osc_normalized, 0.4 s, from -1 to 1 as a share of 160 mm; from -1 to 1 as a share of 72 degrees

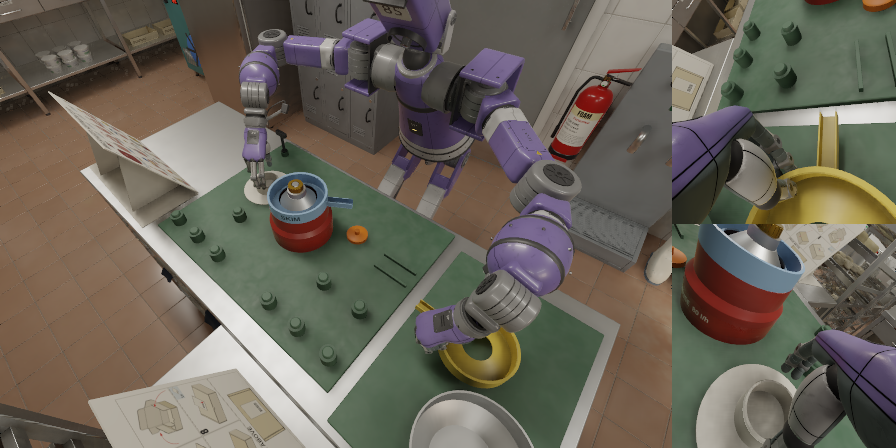R 489 -239 934, 1 1 -100, 82 57 1, 86, tips 15 -4 124, 23 97 125, 6 97 125, -10 40 66. L 588 414 920, -15 22 -97, -54 80 26, 0, tips 15 -38 124, 24 -53 125, 6 -53 125, -10 -40 61. Base. Camera 892 434 1585, -46 -44 -77, -66 75 -4

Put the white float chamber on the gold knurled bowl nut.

[0.000, 0.000, 0.000, 0.000, 0.000, 0.000, -0.78, 0.000, 0.000, 0.000, 0.000, 0.000, 0.000, 0.000, 0.000, 0.000, 0.000, 0.000, 0.000, -0.045, -0.507, 0.207, 0.007, 0.004, -0.061, 1.00, 0.000, 0.000, 0.000, 0.000, 0.000, 0.000, 0.000, 0.000, 0.000, 0.000, -0.006, -0.020, 0.000, 0.000, 0.000]
